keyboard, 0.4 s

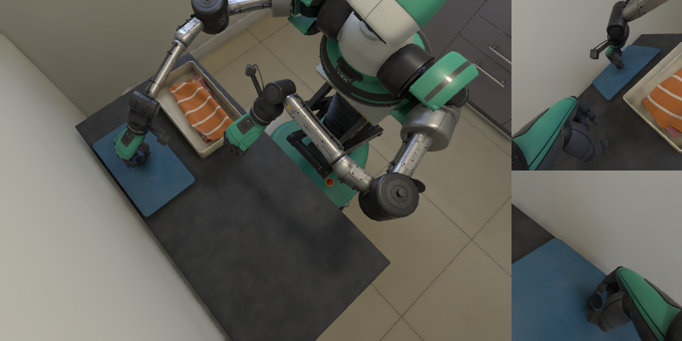R -356 903 360, 1 100 1, -75 1 -66, 14, tips 15 26 124, 15 65 125, 6 44 63, -10 41 57, -21 41 51. L -39 784 363, 0 100 0, 86 0 50, 17, tips 15 -24 124, 15 -69 126, 7 -43 74, -10 -40 66, -21 -39 59. Base. Camera 936, 1 94 34, 100 -1 0

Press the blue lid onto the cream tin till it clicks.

R> r31 w1 x14 ring -1 1 -1 L> x1
